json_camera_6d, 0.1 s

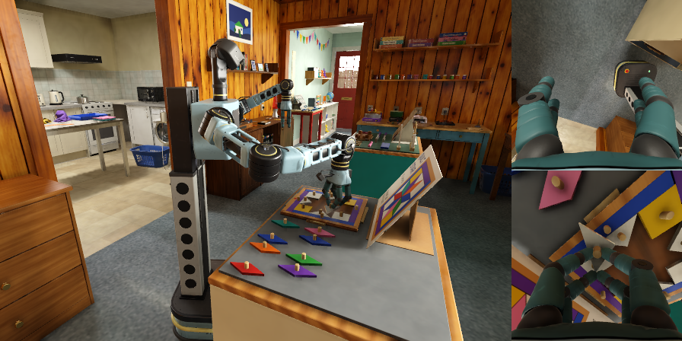R 291 118 998, -1 95 31, -41 -29 87, 7, tips 19 -11 130, 19 12 131, -19 6 128, -19 -6 128. L 177 -277 1630, 0 95 31, -6 31 -95, 112, tips 19 66 131, 19 -66 131, -19 -66 131, -19 66 131. Base. Camera 504, 0 -95 -31
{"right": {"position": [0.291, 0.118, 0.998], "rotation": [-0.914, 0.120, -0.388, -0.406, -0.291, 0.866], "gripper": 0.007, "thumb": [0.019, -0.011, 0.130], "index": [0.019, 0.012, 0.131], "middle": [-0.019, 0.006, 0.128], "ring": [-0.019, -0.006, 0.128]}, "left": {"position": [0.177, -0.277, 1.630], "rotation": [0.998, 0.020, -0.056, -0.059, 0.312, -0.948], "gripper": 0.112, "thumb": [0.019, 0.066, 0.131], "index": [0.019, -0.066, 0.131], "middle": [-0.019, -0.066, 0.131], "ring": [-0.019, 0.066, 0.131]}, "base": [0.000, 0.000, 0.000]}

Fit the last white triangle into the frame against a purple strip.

{"right": {"position": [0.333, 0.106, 1.036], "rotation": [-0.819, 0.178, -0.545, -0.573, -0.256, 0.779], "gripper": 0.000, "thumb": [0.019, -0.004, 0.128], "index": [0.019, 0.000, 0.126], "middle": [-0.019, 0.001, 0.126], "ring": [-0.019, -0.001, 0.126]}, "left": {"position": [0.177, -0.277, 1.630], "rotation": [0.998, 0.019, -0.056, -0.059, 0.311, -0.949], "gripper": 0.112, "thumb": [0.019, 0.066, 0.131], "index": [0.019, -0.066, 0.131], "middle": [-0.019, -0.066, 0.131], "ring": [-0.019, 0.066, 0.131]}, "base": [0.000, 0.000, 0.000]}
